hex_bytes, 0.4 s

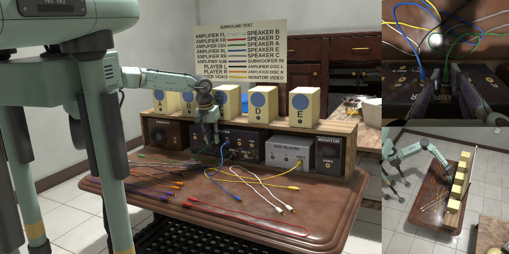R 58 453 1361, 14 97 21, -83 0 55, 23. Base. Camera 562, -2 28 96, 100 8 0

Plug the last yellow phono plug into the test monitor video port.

8387F67797E081F7EBCFD800800800
